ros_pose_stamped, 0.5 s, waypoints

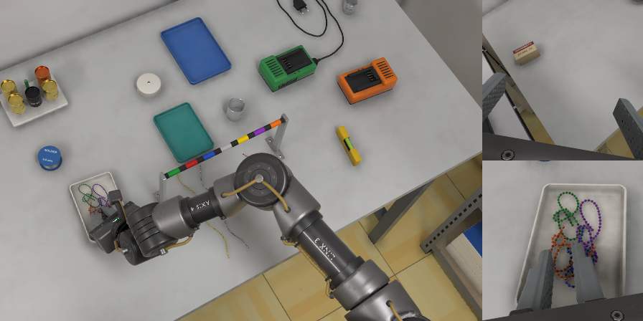R 603 125 30, 68 24 -69, 34 -94 0, 20. L 283 542 204, 80 -29 -52, -54 -72 -43, 110. Camera 27 201 1511, 36 -26 -90, -39 -91 10
right_pose: {position: {x: 0.6034, y: 0.1246, z: 0.0296}, orientation: {x: -0.906, y: -0.160, z: -0.388, w: 0.066}}
right_gripper: {position: 0.0197}
left_pose: {position: {x: 0.2827, y: 0.5415, z: 0.2038}, orientation: {x: -0.792, y: 0.368, z: -0.486, w: 0.046}}
left_gripper: {position: 0.1100}

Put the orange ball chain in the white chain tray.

right_pose: {position: {x: 0.5820, y: 0.1171, z: 0.0448}, orientation: {x: -0.902, y: -0.159, z: -0.396, w: 0.067}}
left_pose: {position: {x: 0.2825, y: 0.5415, z: 0.2038}, orientation: {x: -0.792, y: 0.368, z: -0.486, w: 0.046}}
